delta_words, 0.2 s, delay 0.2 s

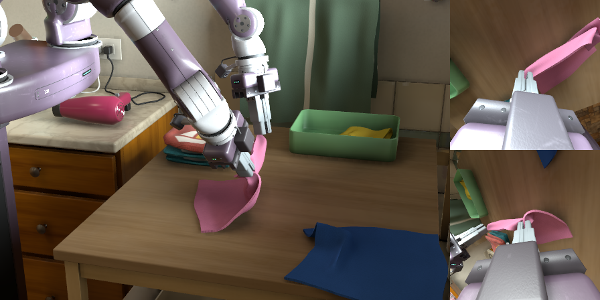R 34 458 1152, 36 78 52, -25 62 -75, 3. L 76 441 1340, 15 97 -19, -79 0 -62, 6. Base. Camera 1383, 0 34 94, 100 1 0

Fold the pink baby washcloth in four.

R right 6 down 13 near 11 ccw 4 close 3 L left 22 down 16 near 3 ccw 2 close 2 B500500500
